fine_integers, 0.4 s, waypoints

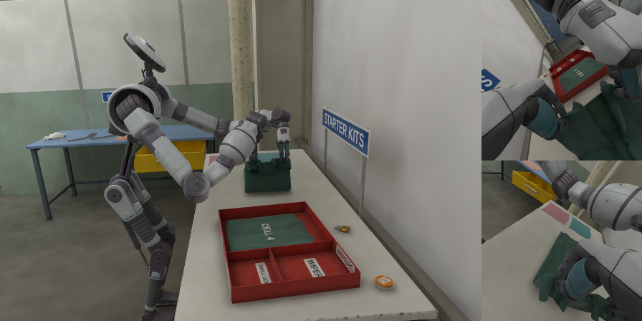R 605 -83 1005, -1 -8 -100, 5 100 -8, 0, tips 24 50 151, 31 71 154, 6 70 154. L 766 -75 1004, 1 -10 -99, -5 99 -10, 0, tips 24 -52 151, 31 -73 154, 7 -69 153. Base. Camera 495 -1812 1539, 2 96 -29, 100 -4 -4
60475,-8279,100522,-840,-31341,1230,0,2385,5021,15114,3101,7070,15436,633,7040,15376,76596,-7487,100399,-821,31317,-1624,0,2416,-5244,15052,3063,-7329,15410,659,-6946,15298,0,0,0

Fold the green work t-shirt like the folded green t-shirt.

60499,-2042,102920,-824,-31345,1240,0,2472,7086,14257,2953,5324,14727,664,6303,15043,76701,-1374,102808,-774,31308,-1951,0,2474,-7068,14234,2963,-5666,14773,659,-6246,14998,-55,-2,5
